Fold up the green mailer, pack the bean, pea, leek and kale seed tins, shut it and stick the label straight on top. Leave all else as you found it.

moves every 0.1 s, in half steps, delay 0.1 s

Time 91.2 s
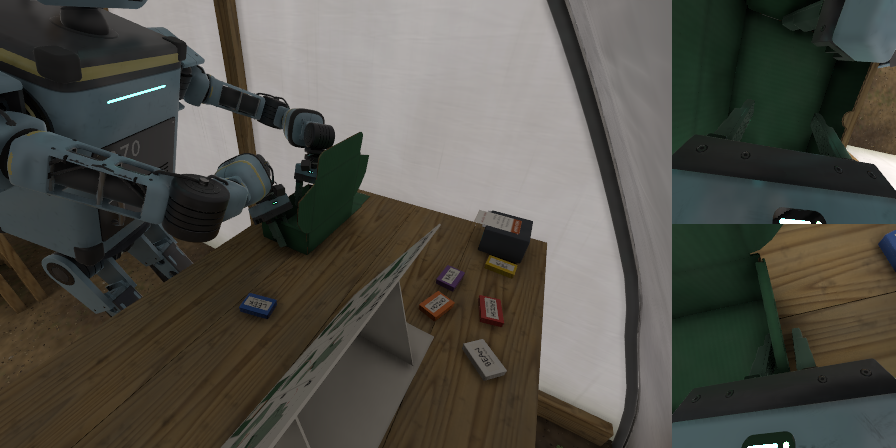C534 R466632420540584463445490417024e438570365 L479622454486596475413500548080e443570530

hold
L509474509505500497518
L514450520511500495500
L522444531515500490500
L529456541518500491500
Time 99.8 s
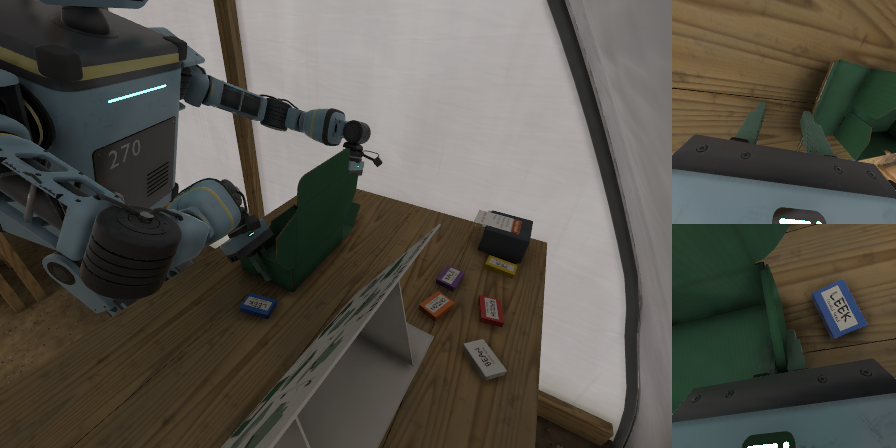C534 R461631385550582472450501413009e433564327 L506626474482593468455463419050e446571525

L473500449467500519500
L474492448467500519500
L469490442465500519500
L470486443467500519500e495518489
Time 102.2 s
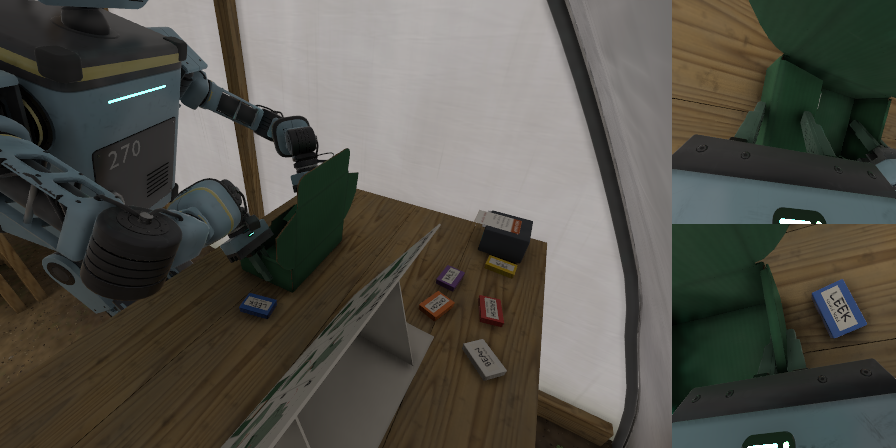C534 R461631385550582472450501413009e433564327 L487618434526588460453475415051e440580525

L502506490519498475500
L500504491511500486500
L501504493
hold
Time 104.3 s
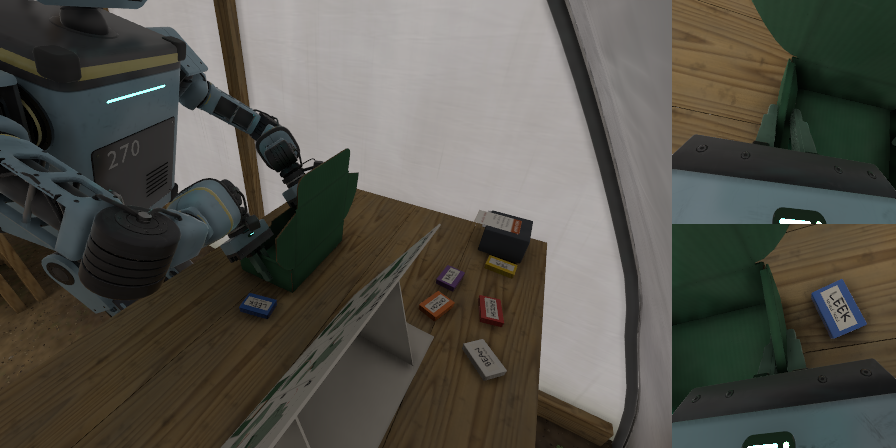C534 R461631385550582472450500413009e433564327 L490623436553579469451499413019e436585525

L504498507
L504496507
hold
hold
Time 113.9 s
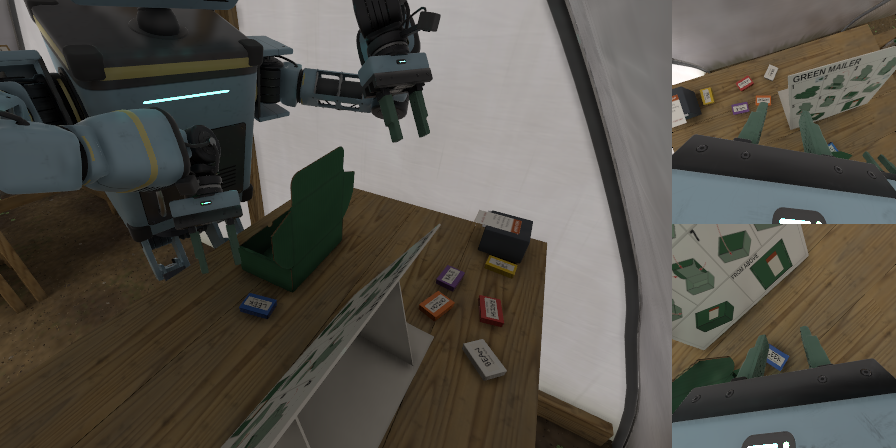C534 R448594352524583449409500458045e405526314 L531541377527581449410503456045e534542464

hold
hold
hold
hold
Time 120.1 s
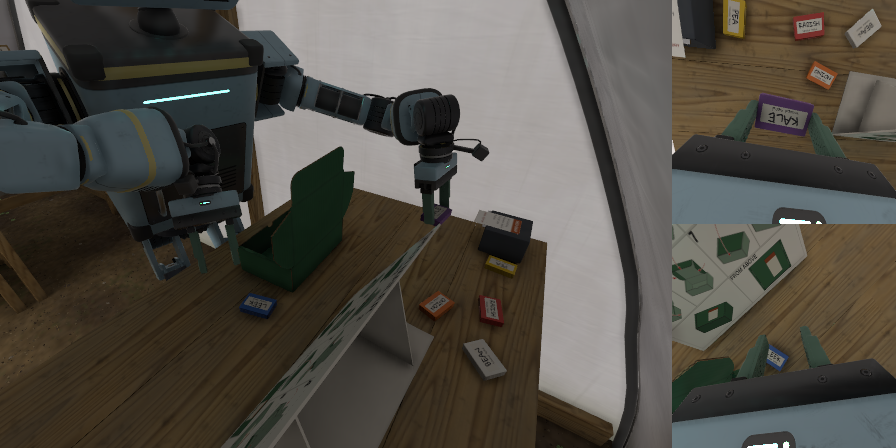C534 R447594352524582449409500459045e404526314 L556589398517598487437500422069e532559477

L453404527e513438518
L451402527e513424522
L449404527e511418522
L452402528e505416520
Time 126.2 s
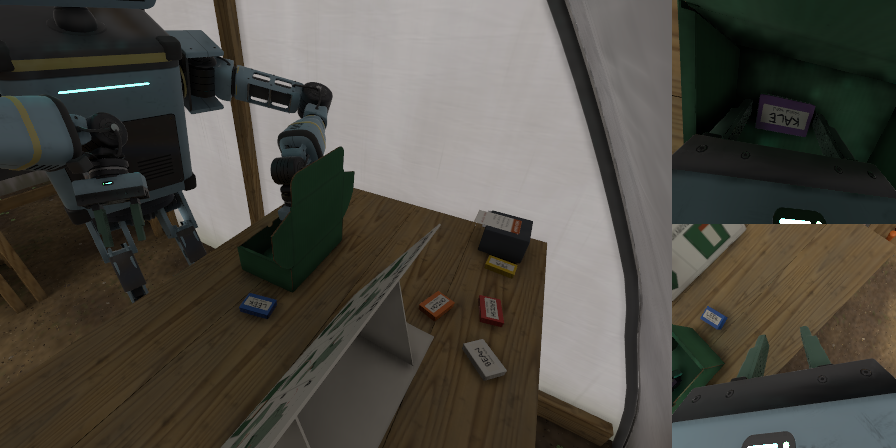C534 R395594370523582448409500460045e352526331 L480633423518598490451500413085e482555500

L498456496
L496428493
L492410488e508462498
L490402485e509458491
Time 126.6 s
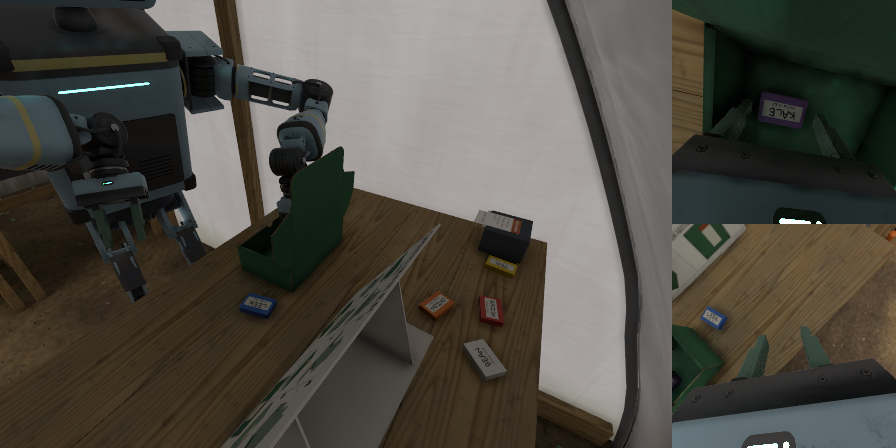C534 R395594370523582448409500460045e352526331 L479622421518598490451500413085e483550501

L488400481e506460486
L487402482e505464484
L487398482e505460482
L490402489
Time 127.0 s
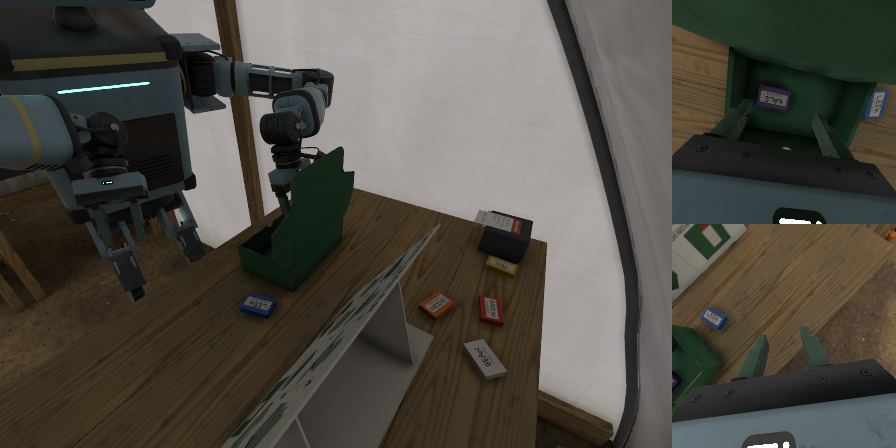C534 R395594370523582448409500460045e352525331 L477602418518598489451500413085e484543499

L496398497
L500400509
L506398517500498500500
L508398521
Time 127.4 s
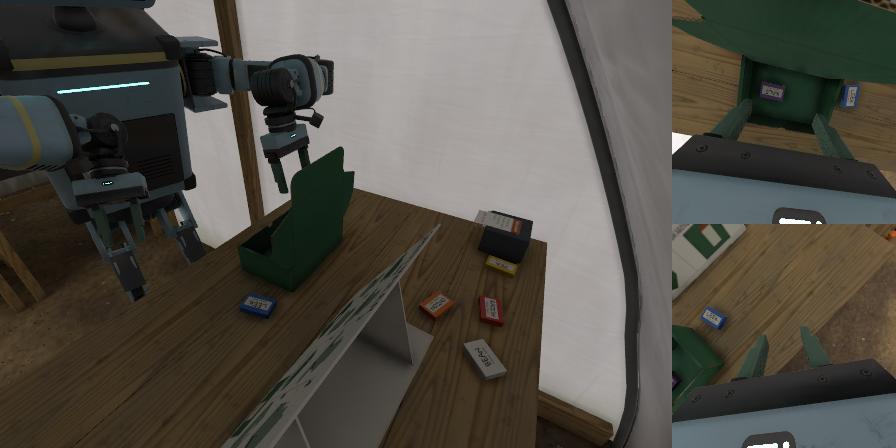C534 R395594370523582448409500460045e352526331 L476581417518598490451500413085e484535497

L510400524e496454515
L511404526
L513400527
L512408525
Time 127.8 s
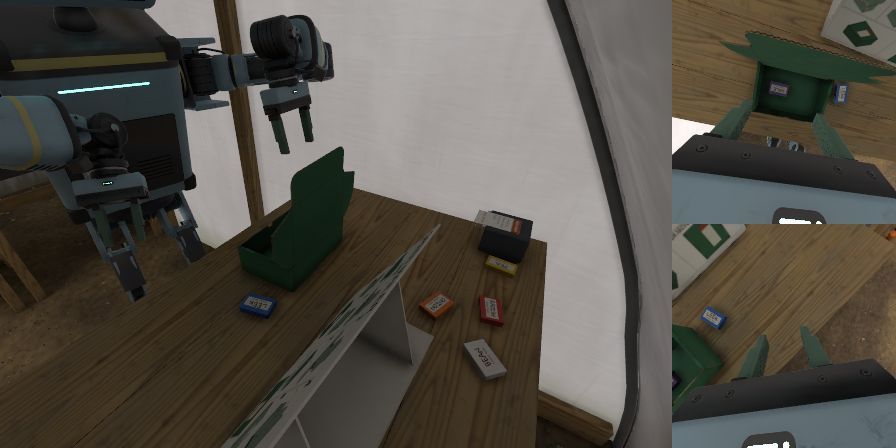C534 R395594370523582448409500460045e352526331 L477559423518598489452499413085e483526501

L511424523502500499500e492458511
L508448516e493464512
L504476507e496480504
hold
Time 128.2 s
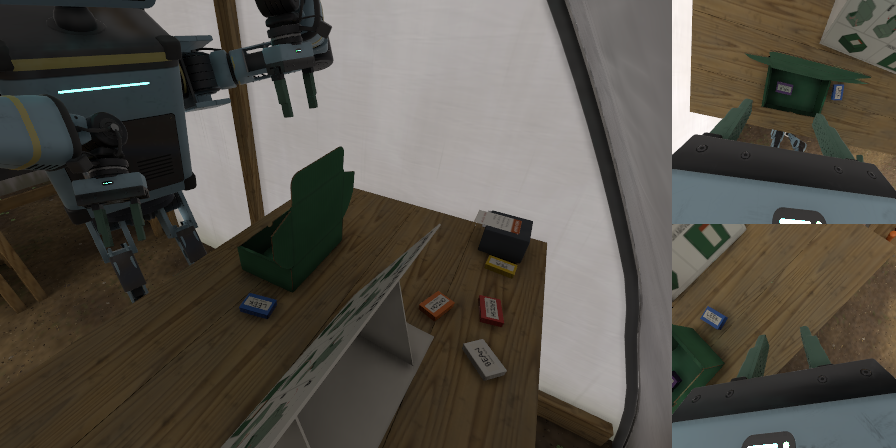C534 R395594370523582448409500460045e352526331 L479542428518598489451500413085e482518503

hold
L500500500
hold
hold
B501503496
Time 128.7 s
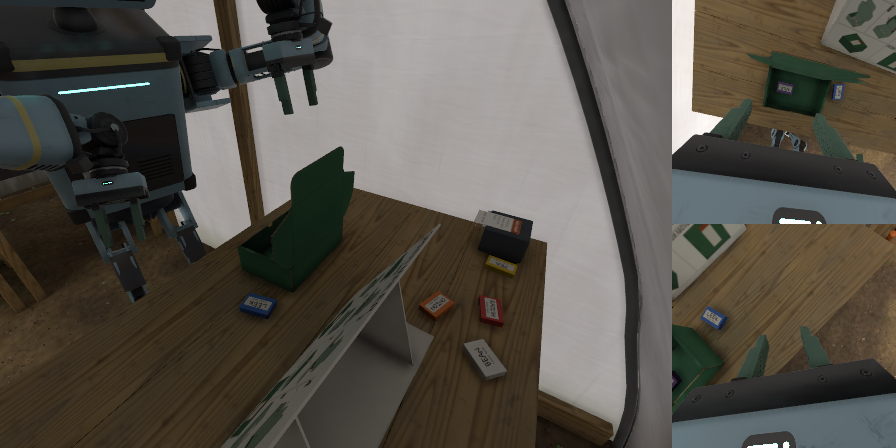C534 R395594370523582448409500460045e352526331 L479542428518598490451500413085e482518503

B504508489
B506513481
B509518473
B511523467
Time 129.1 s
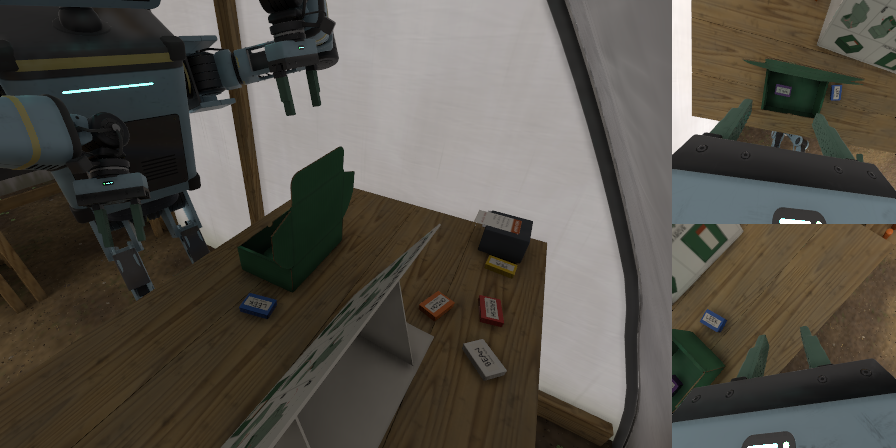C534 R395594369521582447407500463045e351526332 L482542424518598489448500415085e486518500

B513527461
B515531456
B516533451
B517535449
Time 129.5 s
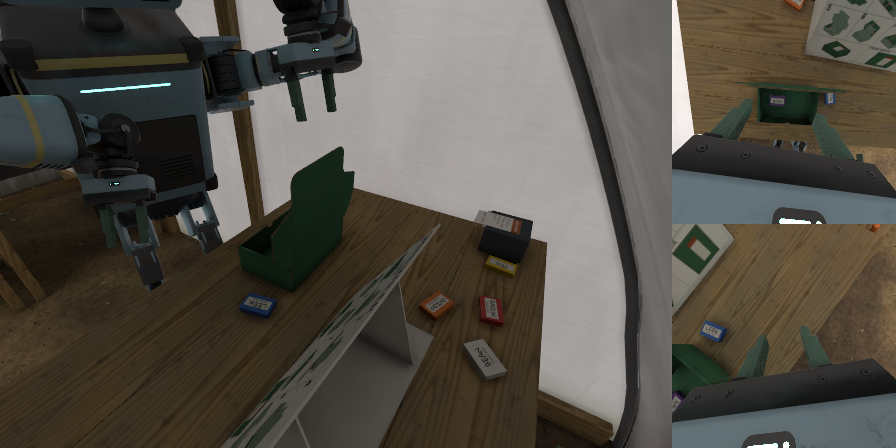C534 R397594368514582445403500475045e349526336 L490542412516598487438500422085e502518488

B518535448
B518536447
B518535448
B517534450
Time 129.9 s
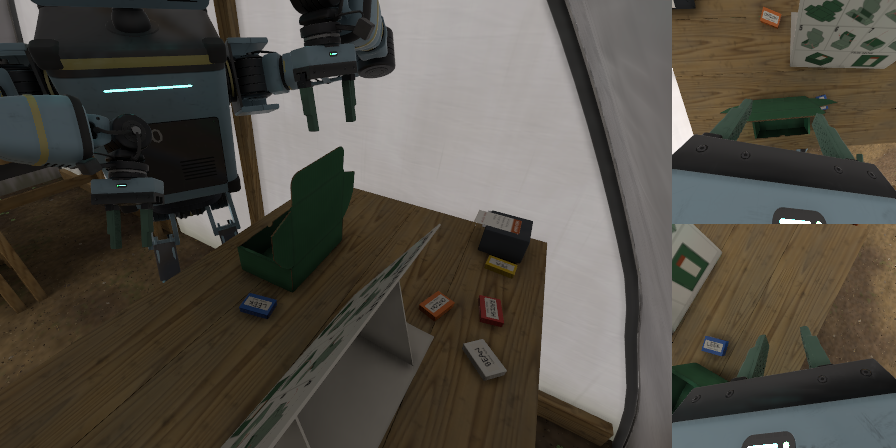C534 R400594366506582444400500490045e347526342 L498542395514598485426500432085e522518468

B515531454
B513528459
B512524464
B510520470
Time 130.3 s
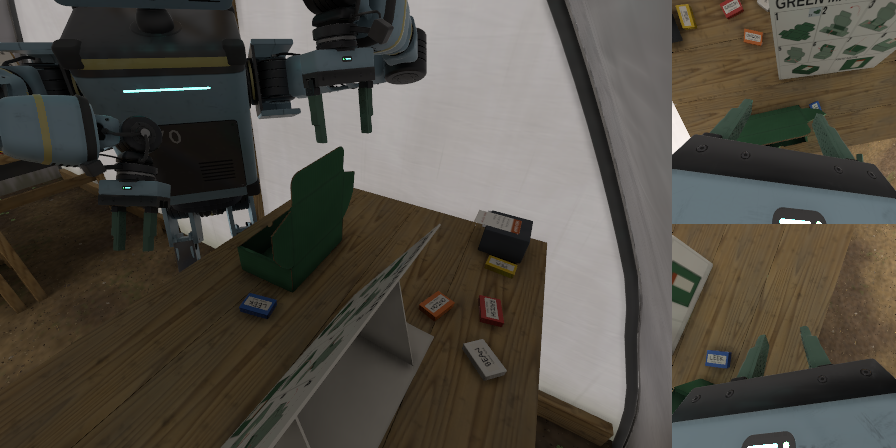C534 R401594364498582443400500504045e346526348 L503542379512598483418500443085e537518448

B507515477
B504510485
B502505494
hold
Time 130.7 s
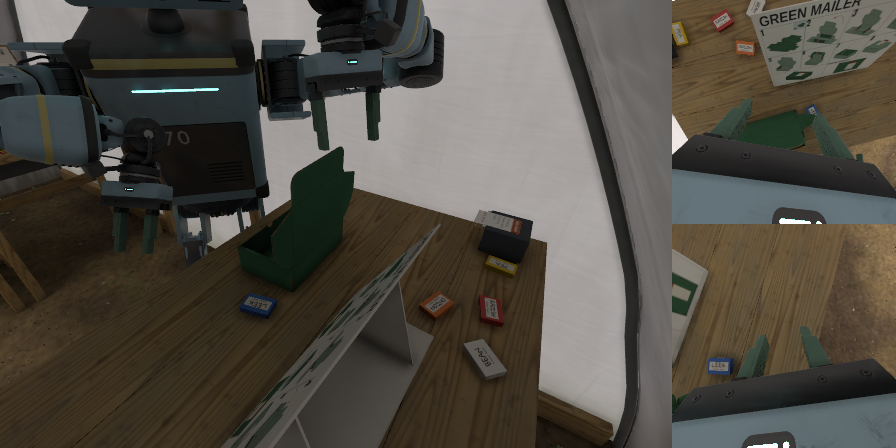C534 R402594363494582444400500510045e345526351 L504542372511598482415500448085e543518437

hold
hold
hold
hold
L535528503499504498500
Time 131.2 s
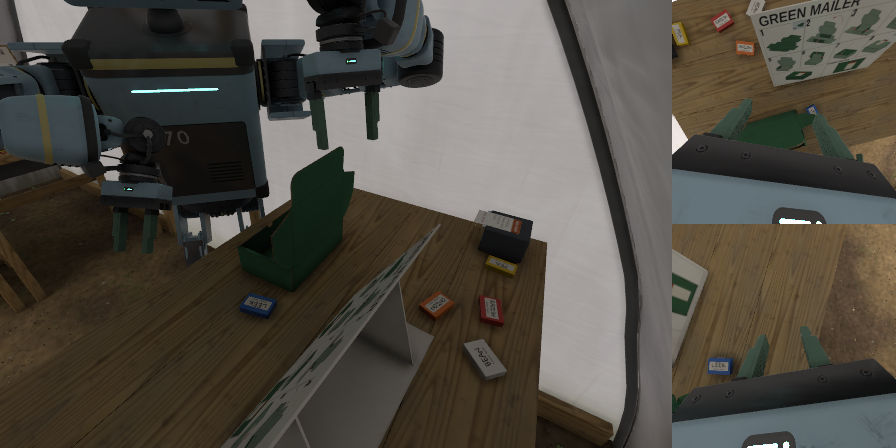C534 R402594363495582444400500510045e345526351 L504542372511598482415500448085e543518437

L569556504496508497500
L586570507497512495500
L586570507498514492500
L581570502499520489500
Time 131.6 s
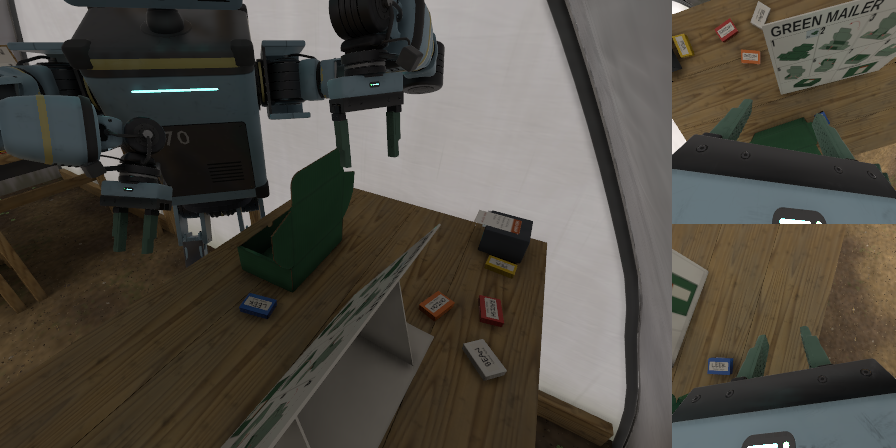C534 R402594363495582444400500510045e345526351 L516551373512597480412501452085e547524445

L580568500501524488500
L581570498503526487500
L580572494501526488500
L574574488496522491500
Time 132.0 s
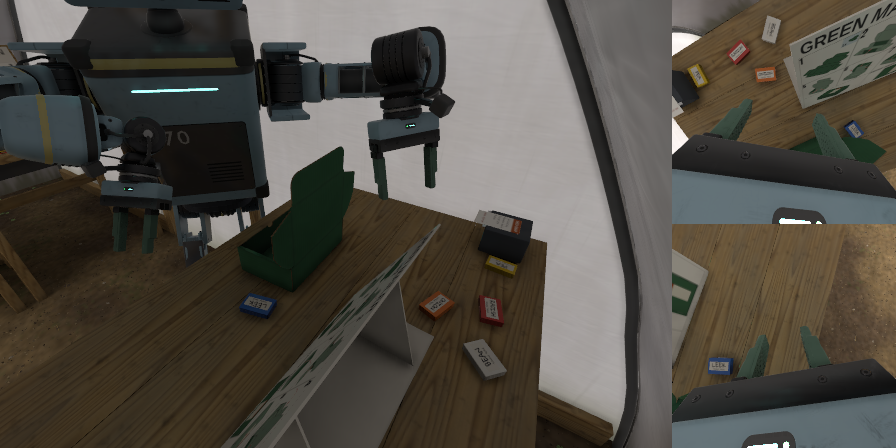C534 R402594363495582444400500510045e345526351 L536569373517596479405510470085e550532457

L573576480491516495500
L565576470485506501500
L561576461478498504500e501512511
L554578451474492506500
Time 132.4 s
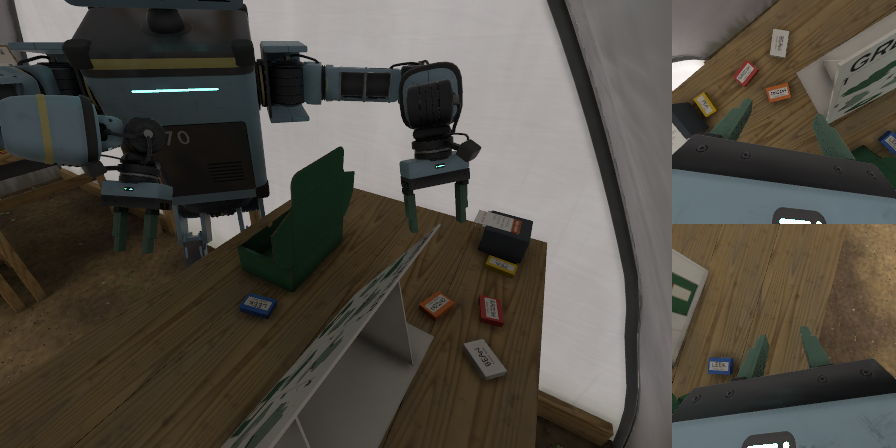C534 R402594363495582444400500510045e345526351 L549583369517594471403511478085e550535461

L549574445472490507500
L543578439477492507500
L539576434480494505500
L532576429485498501500
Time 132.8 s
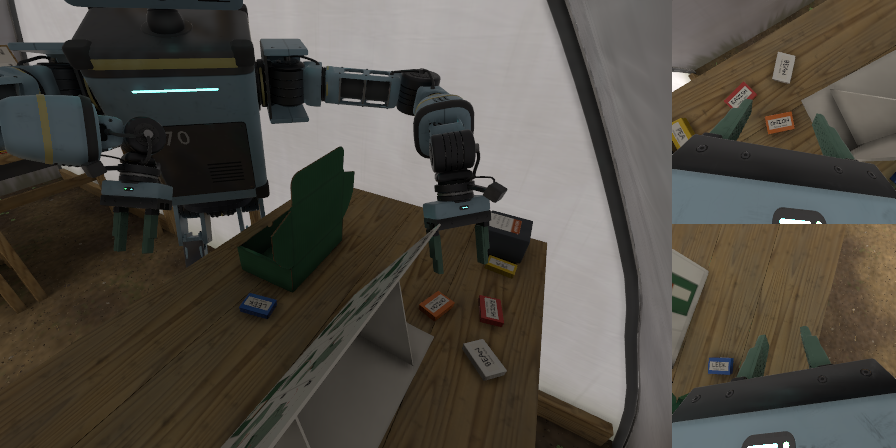C534 R402594363495582444400500510045e345526351 L561599358515589456404503472085e550539458

L528576430488500499500
L519568439
L514556451e480524441
L506530471
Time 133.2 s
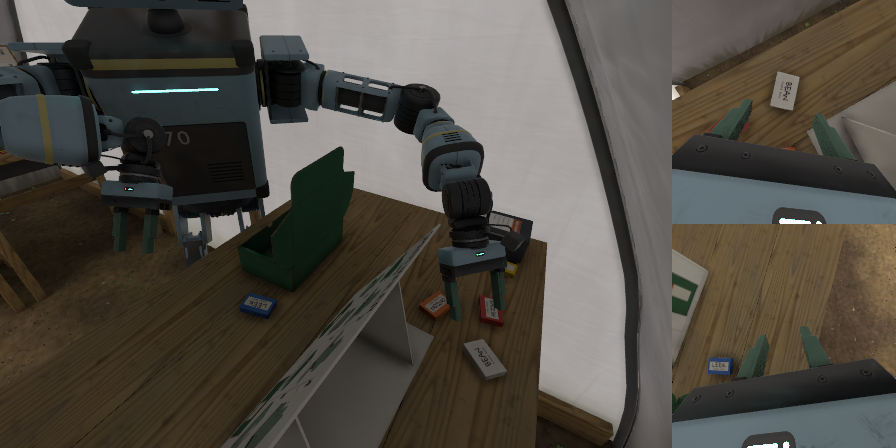C534 R402594363495582444400500510045e346526351 L568616345515585450404500471085e547547445

hold
L497500499
hold
hold
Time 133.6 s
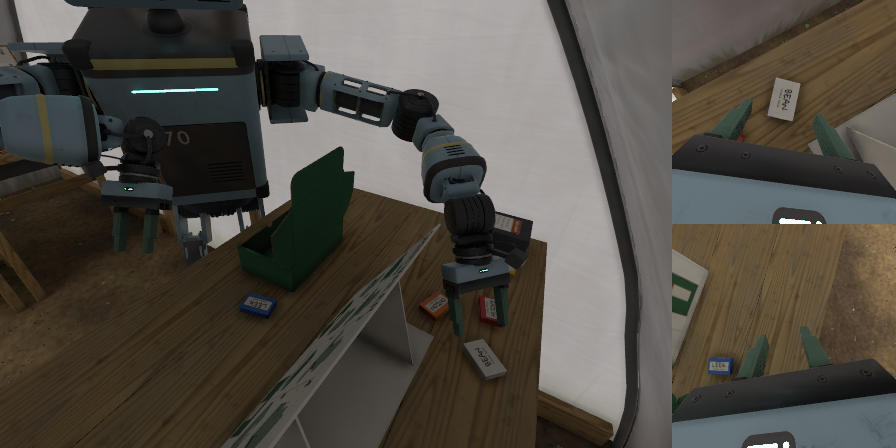C534 R402594363495582444400500510045e346526351 L569619341516585449404500471085e546548441

hold
L499500498
hold
L501500497
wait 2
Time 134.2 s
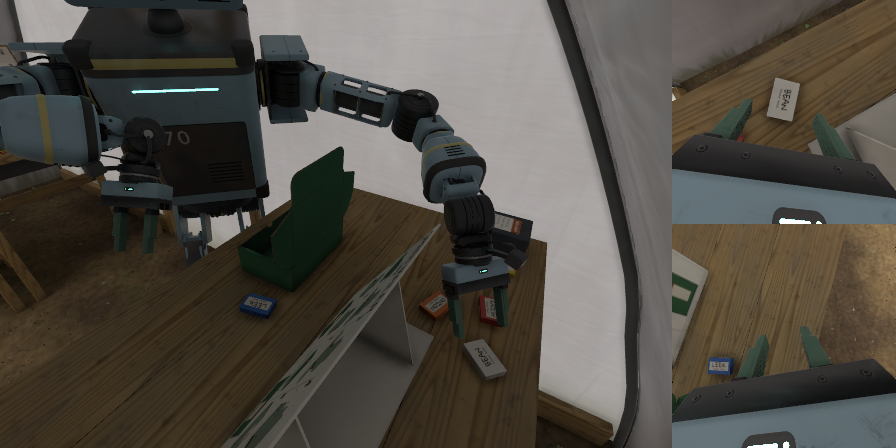C534 R402594363495582444400500510045e345526351 L569620341516585449404500471085e545548440

hold
L504522485
L507544470500502500500
L508552467
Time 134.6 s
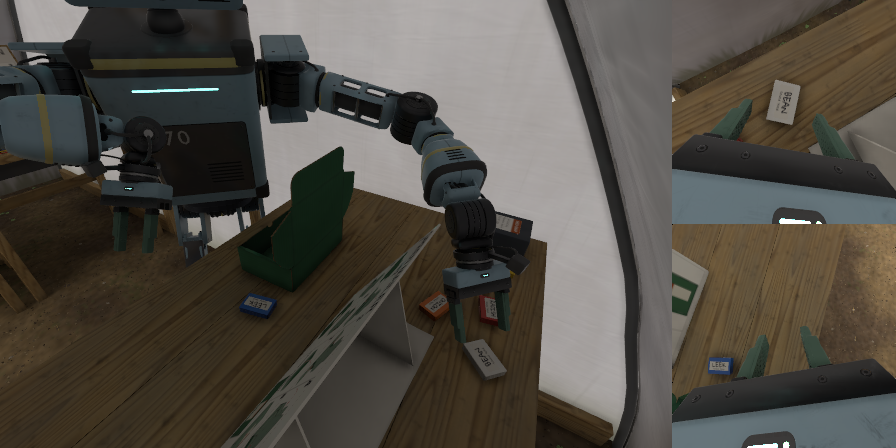C534 R402594363495582444400500510045e346526351 L569623339515585449404500471085e545549438

L509542473
L506532481
L504522485
L503512492
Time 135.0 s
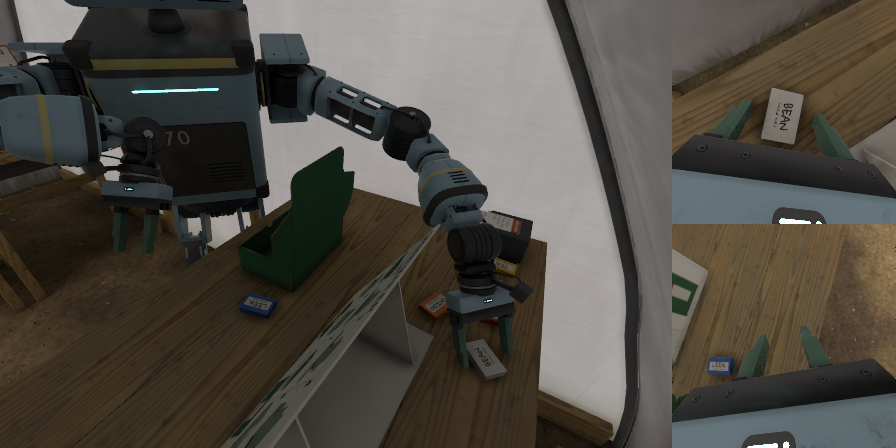C534 R402594363495582444400500510045e346526351 L571631334515585449404500472085e539556430

hold
hold
hold
L500500500
L500500500500500500460
